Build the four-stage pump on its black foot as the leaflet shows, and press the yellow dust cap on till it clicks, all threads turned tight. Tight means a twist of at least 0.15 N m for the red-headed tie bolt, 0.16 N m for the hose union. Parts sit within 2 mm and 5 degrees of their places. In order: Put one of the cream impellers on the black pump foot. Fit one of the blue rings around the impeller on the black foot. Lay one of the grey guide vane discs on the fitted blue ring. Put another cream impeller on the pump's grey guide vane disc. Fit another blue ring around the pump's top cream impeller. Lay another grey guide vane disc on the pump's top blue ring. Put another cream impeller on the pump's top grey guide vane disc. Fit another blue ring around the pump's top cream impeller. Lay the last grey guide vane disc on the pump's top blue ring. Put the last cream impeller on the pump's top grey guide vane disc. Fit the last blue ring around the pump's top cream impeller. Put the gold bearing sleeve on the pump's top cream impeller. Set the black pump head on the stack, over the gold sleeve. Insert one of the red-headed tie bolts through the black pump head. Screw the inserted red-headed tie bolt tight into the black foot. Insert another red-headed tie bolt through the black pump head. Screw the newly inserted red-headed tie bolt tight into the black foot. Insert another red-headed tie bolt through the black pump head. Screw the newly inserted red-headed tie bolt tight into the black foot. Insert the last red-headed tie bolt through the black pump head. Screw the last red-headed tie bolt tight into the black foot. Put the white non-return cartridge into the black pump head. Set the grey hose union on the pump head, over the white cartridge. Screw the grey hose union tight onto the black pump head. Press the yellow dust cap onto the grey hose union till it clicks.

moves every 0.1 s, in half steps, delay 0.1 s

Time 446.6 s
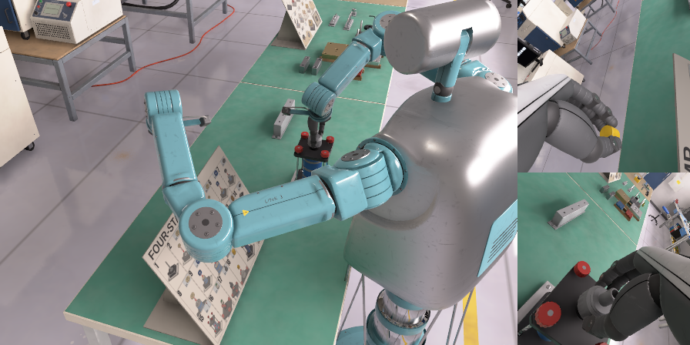C538 R543694541500600500530500596036t515521625i524572626m506571626e589618556 L446666479500600500538500408013t515469624i524444625m507439625e478645395

R500502500500452500500t500498500i500502500m500502500
R499502502499408502500t500498500i500502500m500502500e550470530
R501500503499386502500t500495500i500505500m500505500
R502498501500382500500t500497500i500503500
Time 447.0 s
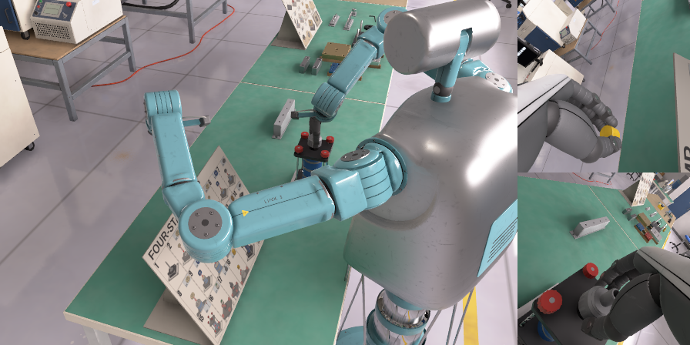C538 R543695542500600500484500599040t515519625i524575626m506574626e598614562 L446666479500600500538500408013t515469624i524444625m507439625e478645395

R502500501500382500500e597488548
R499500502500382500500
R499500502498382499500e596492532
R501500503497390501500t501501500e574478514
